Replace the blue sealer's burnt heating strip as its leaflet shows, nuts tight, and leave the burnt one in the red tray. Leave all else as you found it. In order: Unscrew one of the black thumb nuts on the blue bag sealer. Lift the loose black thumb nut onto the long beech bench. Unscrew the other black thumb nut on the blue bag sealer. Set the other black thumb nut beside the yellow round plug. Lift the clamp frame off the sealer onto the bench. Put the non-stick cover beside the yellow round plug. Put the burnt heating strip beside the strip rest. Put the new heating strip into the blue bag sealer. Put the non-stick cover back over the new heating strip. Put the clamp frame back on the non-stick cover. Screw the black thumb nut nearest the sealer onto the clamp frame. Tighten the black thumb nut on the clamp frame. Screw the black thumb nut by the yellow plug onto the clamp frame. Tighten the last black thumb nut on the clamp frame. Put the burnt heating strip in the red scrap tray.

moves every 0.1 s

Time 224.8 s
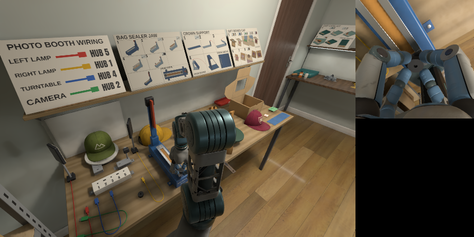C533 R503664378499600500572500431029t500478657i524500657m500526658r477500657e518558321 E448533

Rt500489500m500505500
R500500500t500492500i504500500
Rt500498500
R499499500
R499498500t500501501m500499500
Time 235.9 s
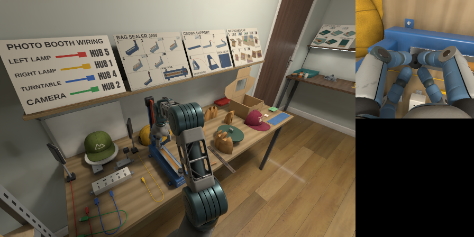C533 R473660424488598517493516402018t500481656i518500655m500518656r482500656e506570352 E448533

R501497497512484504500t500504500i497500500m500496500r504500500
R501498498512484503500t500502501i500500502m500500502r501500502
R501499498512486502500t500504500i498500501m500497501
R500503500508491501500t500505498i493500497m500492497r508500497
R499507502502500502500t500515492i478500487m500477487r523500486
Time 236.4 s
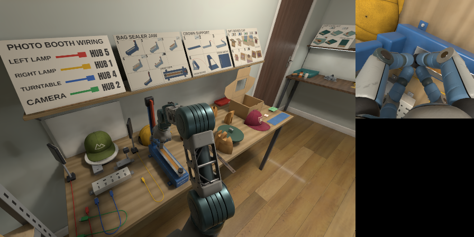C533 R472659424479593530514534407009t500486656i515500656m500513656r487500656e512566345 E448533

R498507502495522508500t500503499i495500498m500495498r506500498
R499503501490544515500t500506497i490500495m500489494r511500494
R499502500487555518500t500501500i497500499m500497499r504500498
R499502499486557518500t500496502i505500503m500507503r494500502e499501501
R499502499486557518500t500495503i506500504r494500503
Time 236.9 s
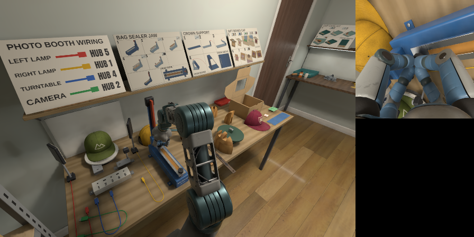C533 R473660424479593531433509426007t500486656i511500654m500513655r487500656e511566346 E448533

R499503498486557519500i506500504
R497503498487557519500i507500504m500503502
R497502499487557518500i509500505
R498502499486557519500i511500506
R499503499486557519500i512500506m500499500
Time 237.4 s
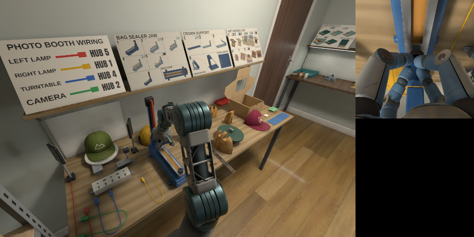C533 R473660425479593531407472521014t500484657i512500655m500517658r484500658e510565346 E448533

R498504498486557519500i512500506
R496504497486556519500i512500505
R495505498486556519500i512500505e497501502
R495505499486556519500
R494505501487557519500i503500501
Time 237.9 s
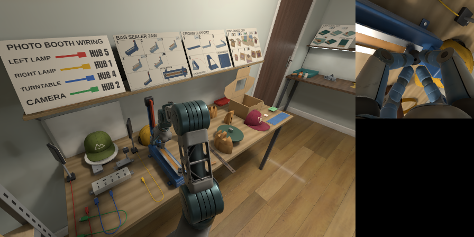C533 R473660424480593530484467593012t500484657i524500661m500516658r484500658e508564346 E448533

R494504502487557519500i495500498
R496504503488557519500i493500497
R499504503488558519500i494500497
R498504502488558519500
R497503501488553518500e498500501
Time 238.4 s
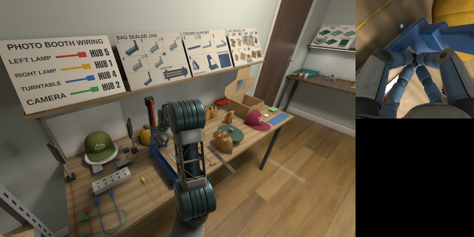C533 R473660424480593530579498561014t500483658i517500658m500516658r484500657e505563345 E448533

R497499500493534512500
R498496499
R498496499
R499498499
hold
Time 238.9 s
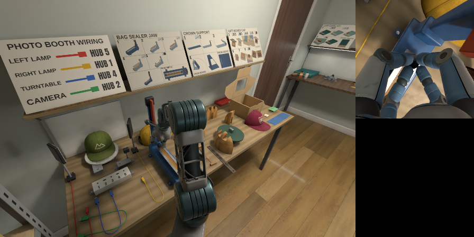C533 R473659423479593530590506544014t500483658i517500658m500516658r483500658e506563344 E448533

hold
hold
R497502494505478493500t500495500i505500500m500506500r495500500
R495503489510454485500
R497502491512444482500i505500500
R500500497513444482500
